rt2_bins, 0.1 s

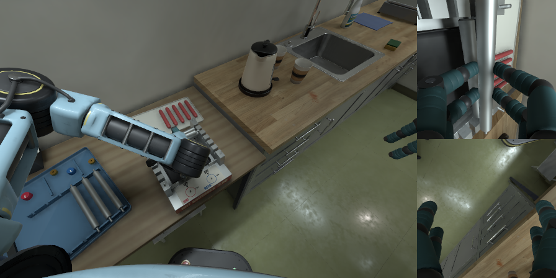R 328 -388 1070, 0 0 -100, 21 98 0, 112, tips 19 -66 131, 19 66 131, -19 66 131, -19 -66 131. L 451 151 865, 61 43 -67, 55 37 74, 12, tips 19 13 130, 19 -15 131, -19 -15 130, -19 14 130. Base. Camera 126 4 1348, 58 5 -81, 8 -100 0

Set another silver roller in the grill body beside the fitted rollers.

0 128 128 128 128 128 128 0 128 128 128 128 128 128 128 128 128 128 128 128 128 125 126 129 127 131 255 128 128 128 128 128 128 128 128 128 128 128 128 128 128 128
